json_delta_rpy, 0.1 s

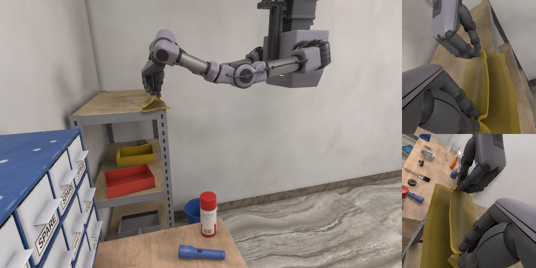R 695 -83 1366, 0 0 -100, 46 89 0, 1, tips 13 35 125, 21 51 125, 5 51 127, -11 47 122, -28 48 110. L 698 67 1365, 4 0 -100, -42 91 -2, 0, tips 14 -38 125, 21 -52 126, 5 -52 126, -11 -47 122, -28 -48 109. Base. Camera 759 1050 1492, -24 -92 -31, -97 26 -2

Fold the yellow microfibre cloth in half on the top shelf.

{"right": {"position": {"x": -2.0, "y": -0.1, "z": 0.0}, "grip": 0.00}, "left": {"position": {"x": -2.1, "y": 0.0, "z": -1.0}, "rotation": {"roll": 0.5, "pitch": 0.5, "yaw": -0.5}, "grip": 0.01}}
